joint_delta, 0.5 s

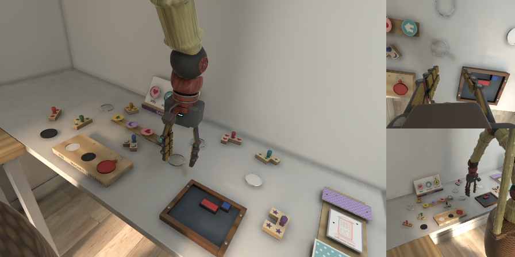R joints 0 22 34 96 1 28 -13, 559 4 887, -1 1 -100, 22 -97 -1, 66. Torso joints 286. Base. Camera 145 -280 1312, 72 43 -55, 57 -82 10

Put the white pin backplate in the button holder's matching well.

R596592454378486571459500 B500500500
